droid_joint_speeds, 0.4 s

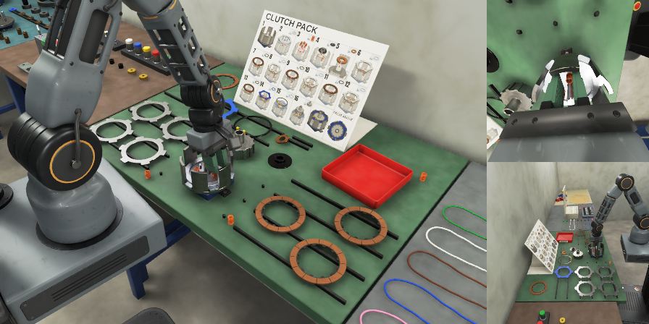R joints -8 25 132 -24 25 -68, 391 13 78, 2 -17 -99, -99 -13 0, 18. Torso joints 577. Base. Camera -58 -631 703, 50 60 -62, 77 -64 -1

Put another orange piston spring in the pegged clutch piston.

[0.18, -0.31, 0.08, 0.30, 0.20, -0.21, 0.74, 0.000, 0.000, 0.000, 0.000]
